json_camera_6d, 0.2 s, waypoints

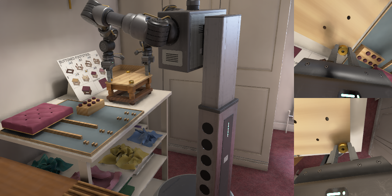R 6 -167 1768, 3 94 33, 30 -32 90, 29. L -231 -117 1646, 3 94 33, -13 33 -93, 29. Base. Camera 575, -3 -94 -33
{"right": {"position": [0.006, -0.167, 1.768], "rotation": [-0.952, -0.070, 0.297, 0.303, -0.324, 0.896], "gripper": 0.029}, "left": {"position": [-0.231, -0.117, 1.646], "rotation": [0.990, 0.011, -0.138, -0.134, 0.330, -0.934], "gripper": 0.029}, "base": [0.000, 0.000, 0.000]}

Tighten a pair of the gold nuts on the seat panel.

{"right": {"position": [0.006, -0.168, 1.768], "rotation": [-0.692, -0.215, 0.689, 0.721, -0.250, 0.647], "gripper": 0.021}, "left": {"position": [-0.232, -0.118, 1.647], "rotation": [0.810, 0.170, -0.562, -0.586, 0.284, -0.759], "gripper": 0.023}, "base": [0.000, 0.000, 0.000]}
